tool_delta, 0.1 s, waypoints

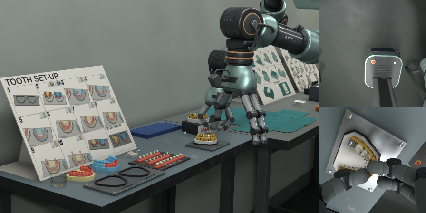R 197 418 1758, -6 100 -3, 100 6 -7, 3, tips 0 -13 129, 12 2 129, -12 12 131. L 175 273 1148, 0 100 0, -56 0 83, 126, tips 0 75 145, 12 -74 147, -12 -74 147. Base. Camera 1293, 0 19 98, 100 -2 0

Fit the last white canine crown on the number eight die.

R499500507500500499501t500499500i500499499m500500500 L500501500 B500500500
